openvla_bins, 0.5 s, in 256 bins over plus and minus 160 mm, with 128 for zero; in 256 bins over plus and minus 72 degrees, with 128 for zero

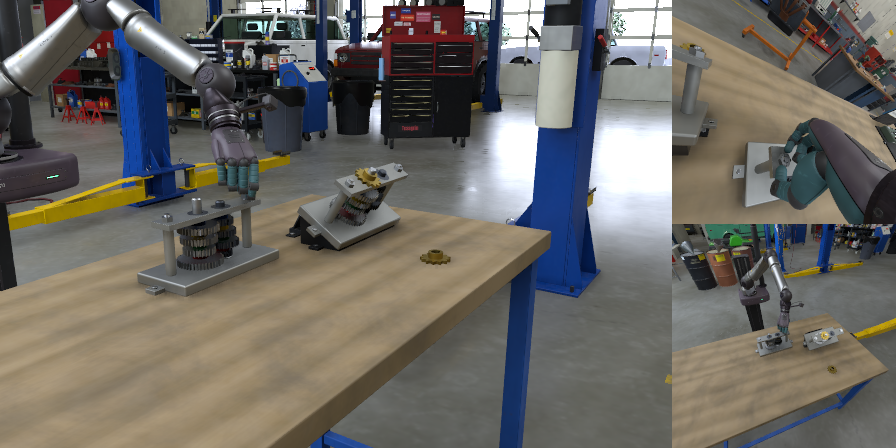R -171 -45 1226, -1 96 28, 44 26 -86, 10, tips 18 29 107, 18 65 107, 7 43 74, -10 40 66, -21 40 59. Base. Camera 1256, 0 -96 -27

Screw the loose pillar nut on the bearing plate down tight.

129 128 128 127 54 108 28 128 128 128 128 128 128 128 128 128 128 128 128 128 128 128 128 128 128
